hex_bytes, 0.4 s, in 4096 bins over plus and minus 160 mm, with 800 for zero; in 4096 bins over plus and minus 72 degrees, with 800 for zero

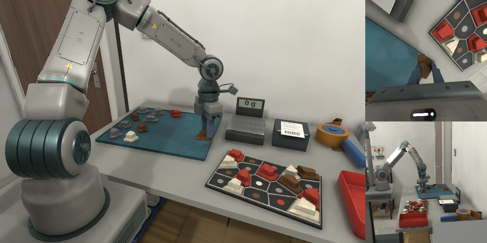R 81 358 664, 0 100 0, 37 0 -93, 28. Base. Camera 455, 0 43 90, 100 1 0

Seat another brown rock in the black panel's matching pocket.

8EED0B8B48018019C4D4F800800800
